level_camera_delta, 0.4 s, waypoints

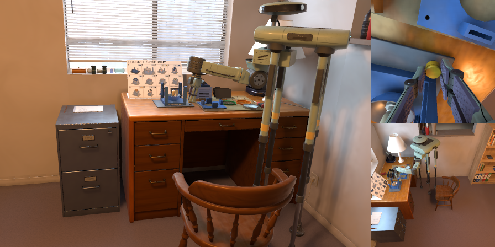R 61 525 2198, -18 98 -10, 50 0 -86, 26. Base. Camera 576, 1 31 95, 100 -5 0

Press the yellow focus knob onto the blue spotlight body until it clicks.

R500506500500500500475
